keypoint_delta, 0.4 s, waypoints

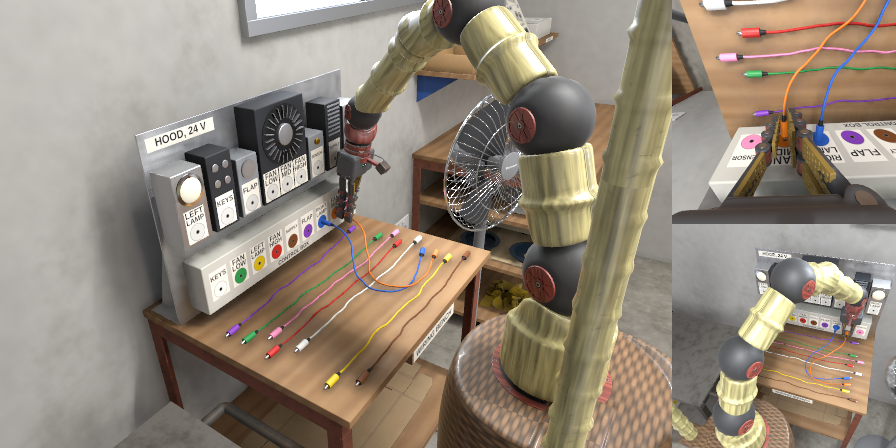R 4 592 1187, -16 98 11, -58 -1 -81, 11. Camera 679, -2 47 88, 100 4 0

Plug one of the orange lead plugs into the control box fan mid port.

R492497505493500493505500511
